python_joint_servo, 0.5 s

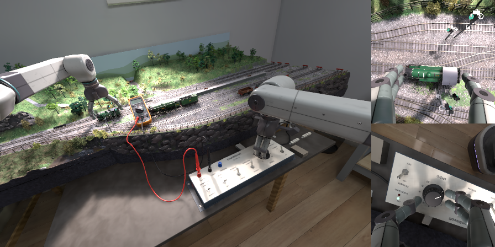R joints 119 13 -95 71 98 -90 -102, 753 -41 825, 0 0 -100, -94 34 0, 45, tips 0 -31 145, 12 31 146, -12 31 146. L joints -24 132 19 38 -51 78 -71, 721 679 964, 19 19 -96, 71 -70 0, 117, tips 0 67 148, 12 -67 148, -12 -67 148. Torso joints 84. Camera 296 39 1237, 75 38 -54, 36 -92 -14
right.servo_j([2.083, 0.229, -1.655, 1.239, 1.708, -1.564, -1.789])
right.gripper.move(0.045)
right.move_thumb(0.000, -0.031, 0.145)
right.move_index(0.012, 0.031, 0.146)
right.move_middle(-0.012, 0.031, 0.146)
left.servo_j([-0.426, 2.305, 0.335, 0.665, -0.897, 1.366, -1.241])
left.gripper.move(0.117)
left.move_thumb(0.000, 0.067, 0.148)
left.move_index(0.012, -0.067, 0.148)
left.move_middle(-0.012, -0.067, 0.148)
torso.move(0.084)

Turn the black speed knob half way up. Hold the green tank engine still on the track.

right.servo_j([2.073, 0.235, -1.657, 1.246, 1.700, -1.556, -1.787])
right.gripper.move(0.047)
right.move_thumb(0.000, -0.032, 0.146)
right.move_index(0.012, 0.031, 0.147)
right.move_middle(-0.012, 0.032, 0.147)
left.servo_j([-0.439, 2.302, 0.336, 0.663, -0.893, 1.352, -1.242])
left.gripper.move(0.126)
left.move_thumb(0.000, 0.072, 0.146)
left.move_index(0.012, -0.071, 0.147)
left.move_middle(-0.012, -0.071, 0.147)
